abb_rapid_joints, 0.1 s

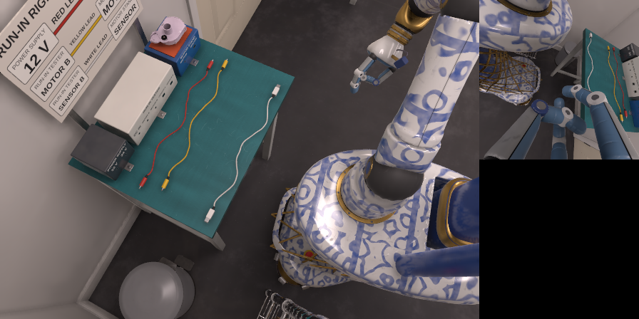R joints 88 33 -2 110 19 84 -79, 143 -267 161, 31 69 -65, 92 -38 5, 22, tips 0 28 102, 12 7 147, -12 7 147. Torso joints 539. Base. Camera 291 287 1021, 11 -30 -95, -96 -29 -2
MoveAbsJ [88.1,33.2,-1.6,109.7,19.5,83.9,-79.2], vmax, fine, tool0;
g_MoveTo 22.2;
Set_thumb [0.0,28.4,102.2];
Set_index [12.4,7.2,146.7];
Set_middle [-12.4,7.4,146.7];
Set_torso [539.5];
Set_base [0.0,0.0,0.0];

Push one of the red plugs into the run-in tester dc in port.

MoveAbsJ [73.9,35.3,-5.2,106.2,12.4,78.0,-78.7], vmax, fine, tool0;
g_MoveTo 21.7;
Set_thumb [0.0,28.5,102.1];
Set_index [12.2,7.2,146.6];
Set_middle [-12.2,7.2,146.6];
Set_base [0.1,-0.2,0.0];
